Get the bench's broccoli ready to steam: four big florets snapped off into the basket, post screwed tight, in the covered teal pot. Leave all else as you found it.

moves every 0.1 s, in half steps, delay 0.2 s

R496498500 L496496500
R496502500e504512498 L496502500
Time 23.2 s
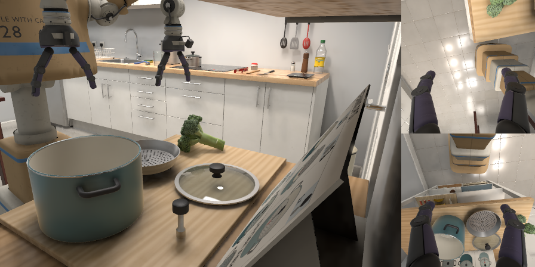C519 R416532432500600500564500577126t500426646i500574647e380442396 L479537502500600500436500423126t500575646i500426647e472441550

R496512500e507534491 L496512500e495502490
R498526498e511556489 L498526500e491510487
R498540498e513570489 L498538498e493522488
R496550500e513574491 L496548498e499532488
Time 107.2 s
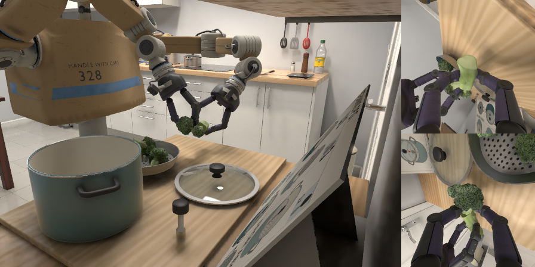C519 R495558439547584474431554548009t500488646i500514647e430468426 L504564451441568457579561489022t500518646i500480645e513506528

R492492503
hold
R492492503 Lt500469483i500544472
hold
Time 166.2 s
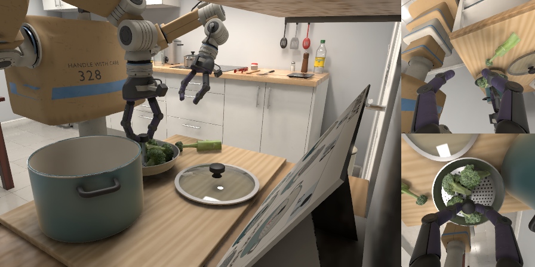C519 R466559418500600501424501435020t500482645i500519645e417470398 L493548480463587468565500424053t500535646i500466647e512476559

R496506502500548500500
R496506502500548500500
R496506500500548500500
R496506500500550500500
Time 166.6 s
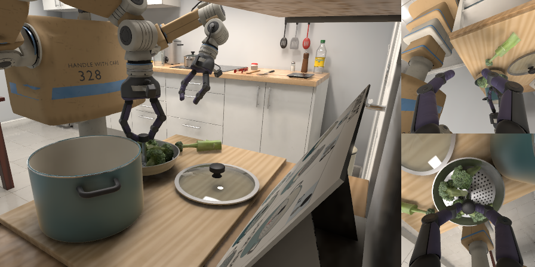C519 R466559418500600501406500465020t500482645i500519645e417471397 L493548480463587468565500424053t500535646i500466647e512476559

R496506500500550502500
R496506500500548502500
R496506500500548500500e504506500
R496506498500536500500
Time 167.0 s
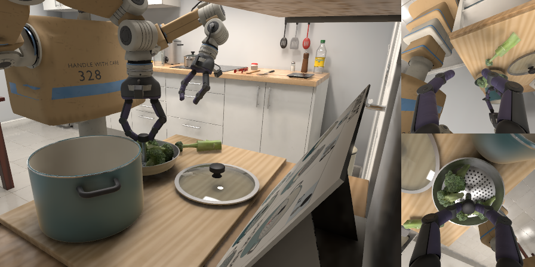C519 R466559418500600500400500504020t500482645i500519645e418473396 L493548480463587468565500424053t500535646i500466647e512476559

R496506498500524500500
R496506498500520500500
R496506498500518502500
R496506498500518502500
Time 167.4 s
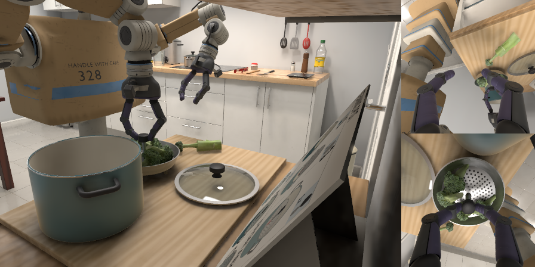C519 R466559418501600500402500520020t500482645i500519645e418473396 L493548480463587468565500424053t500535646i500466647e512476559

R496506498500516500500
R496506498500510500500
R496506500500506500500
hold
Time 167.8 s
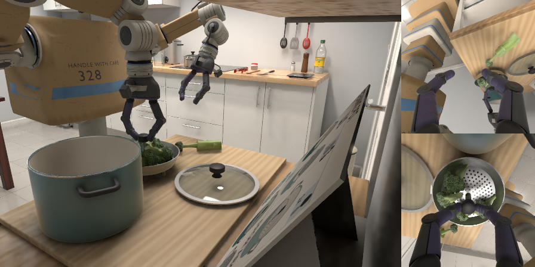C519 R466559418500600501405500530020t500482645i500519645e418474396 L493548480463587468565500424053t500535646i500466647e512476559

hold
R496502498
R496496498
R498484500e499486510
R498468500e493472517
